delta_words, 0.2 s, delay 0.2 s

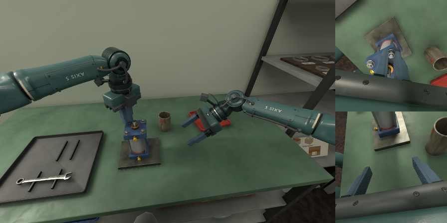R 78 406 392, -76 64 -11, -13 1 99, 85. L -143 336 392, -2 100 -2, 59 2 81, 12. Base. Camera 500, 0 61 79, 100 0 0

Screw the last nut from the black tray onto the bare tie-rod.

R right 0 L right 1 away 2 cw 57 tipright 1 close 12 B500500500
